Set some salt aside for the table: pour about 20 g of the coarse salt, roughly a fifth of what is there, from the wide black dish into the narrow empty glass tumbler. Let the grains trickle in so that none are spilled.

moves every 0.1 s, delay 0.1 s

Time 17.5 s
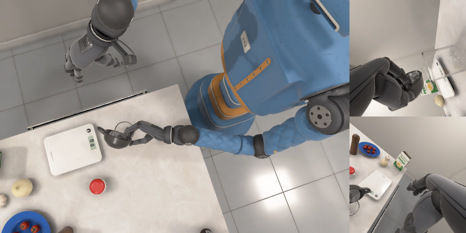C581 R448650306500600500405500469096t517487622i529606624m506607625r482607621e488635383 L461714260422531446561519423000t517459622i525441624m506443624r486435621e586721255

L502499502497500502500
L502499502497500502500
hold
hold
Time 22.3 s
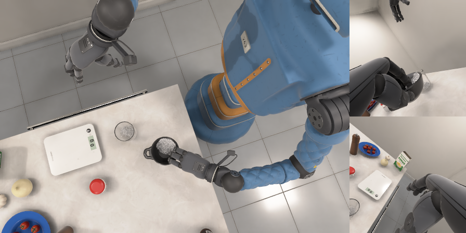C581 R449650305500600500405500469096t517487622i529606624m506607625r482607621e488635382 L510720249450582529578557474000t517459622i525441624m506444624r486435621e625714238

L540519498505500498500
L538518499504500499500
L533518499504500499500
L527519499503500499500
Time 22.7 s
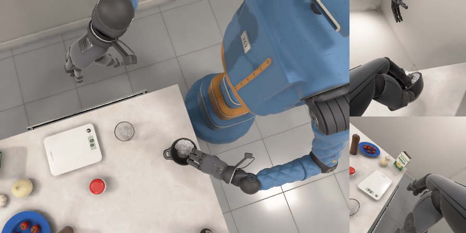C581 R449650305500600500405500469096t517487622i529606624m506607625r482607621e488635382 L527728248452581534579557478000t517459622i525441624m506444624r486435621e641711243

L517521500502500499500
L509521501
L504518501
L502515501
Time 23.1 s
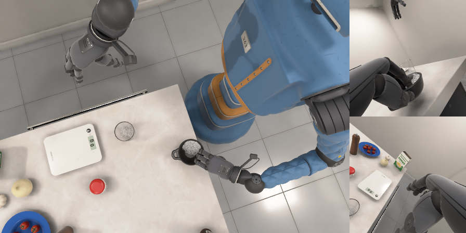C581 R448650305500600500405500469096t517487622i529606624m506607625r482607621e488635382 L531738248453580536580556479000t517459622i525441624m506444624r486435621e644711248

L501511501
L501507501
L501502501500500500500
hold
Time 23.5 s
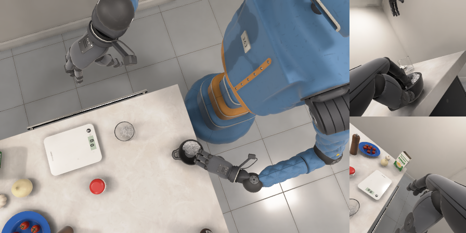C581 R449650305500600500405500469096t517487622i529606624m506607625r482607621e488635382 L532742248453580536580556479000t517459622i525441624m506444624r486435621e643712249

hold
L500499501t502480491i499512495m500506497r500502499
Lt500498500i500501500m500501500r500501500
Lt500501500i500499500m500499500r500499500
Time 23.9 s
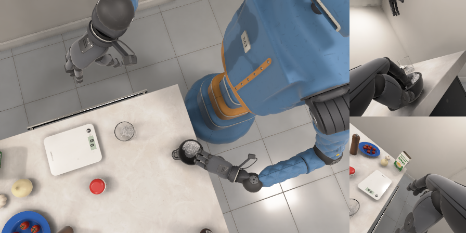C581 R449650305500600500405500469096t517487622i529606624m506607625r482607621e488635382 L531742248453581536580556479002t517459622i525440625m506443624r486435621e643712249

Lt500501500i500499500m500499500r500498500
Lt500502499i500499499m500498499r500498500
Lt500502500i500498500m500498500r500497500
Lt500511500i501492500m500491500r499492500
Lt500517501i501486500m500488500r499488500
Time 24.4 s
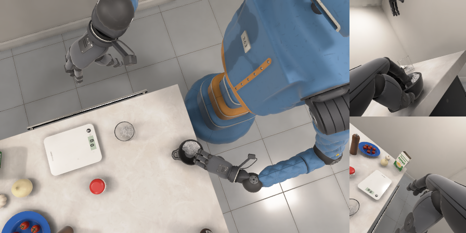C581 R448650305500600500405500469096t517487622i529606624m506607625r482607621e488635382 L531742248453581536580556479007t517463622i525437625m506440624r486432621e643712249

Lt500514501i501491500r499492500
Li500497500r500498500
Li500502500r500502500
Lr500504500
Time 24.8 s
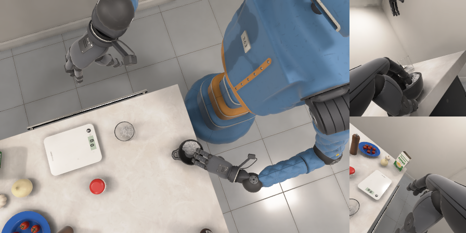C581 R449650305500600500405500469096t517487622i529606624m506607625r482607621e488635382 L531742248453580536580556479033t517478623i526427625m506429624r485423621e643712249

L501496501r500504500
L501490501r500504500
L501482501
L501474501r500501500
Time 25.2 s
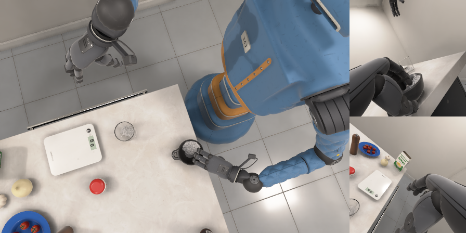C581 R449650305500600500405500469096t517487622i529606624m506607625r482607621e488635382 L531739248453580536580556479033t517478624i526428625m506429624r485428621e644711248

L503468500500500499500
L507463498
L512463497499501498500
L515467495499501497500
